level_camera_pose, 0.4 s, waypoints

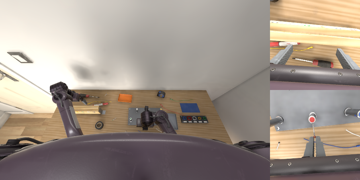R 67 716 136, 0 100 -1, 100 0 -3, 4. L -447 653 294, 0 100 0, -100 0 0, 110. Base. Head 0 57. Camera 785, 0 84 54, 100 0 0
R517679284500600499600500497004 L388663323500600500400500500110 B500500500 E500500

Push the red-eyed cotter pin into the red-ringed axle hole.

R517679286500600499600500497000
